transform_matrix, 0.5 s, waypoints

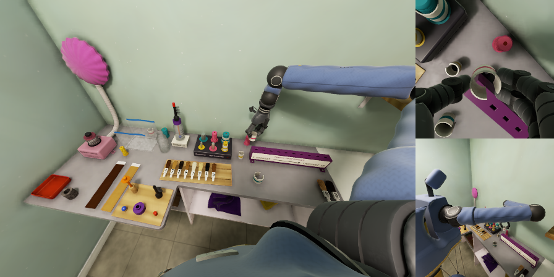R 643 -514 171, 10 1 -99, 21 -98 1, 34, tips 0 -30 176, 15 26 178, -15 27 178. Head -19 44. Camera 133 -36 755, 68 -23 -70, -33 -95 0
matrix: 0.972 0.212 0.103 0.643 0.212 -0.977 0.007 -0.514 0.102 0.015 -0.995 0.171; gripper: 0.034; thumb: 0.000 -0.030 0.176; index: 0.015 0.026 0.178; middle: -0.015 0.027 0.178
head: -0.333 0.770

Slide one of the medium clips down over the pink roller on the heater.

matrix: 0.923 0.373 0.094 0.688 0.372 -0.928 0.021 -0.408 0.095 0.016 -0.995 0.199; gripper: 0.019; thumb: 0.000 -0.017 0.172; index: 0.015 0.016 0.175; middle: -0.015 0.016 0.175
